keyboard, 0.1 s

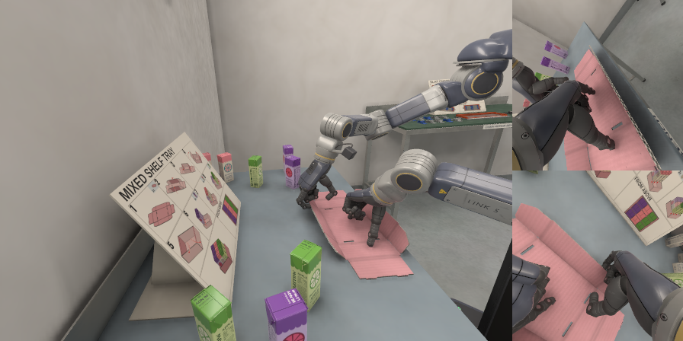R 168 381 648, 29 96 6, -94 29 -18, 30, tips 16 17 107, 16 81 108, 6 44 75, -10 40 67, -21 39 59. L 249 400 545, -25 97 -2, 5 -1 -100, 72, tips 15 12 122, 15 -107 123, 6 -43 74, -10 -40 67, -21 -39 60. Base. Camera 1293, -3 37 93, 100 7 0

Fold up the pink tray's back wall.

R> d8 r4 w1 q3 x2 index 1 -1 0 L> x14
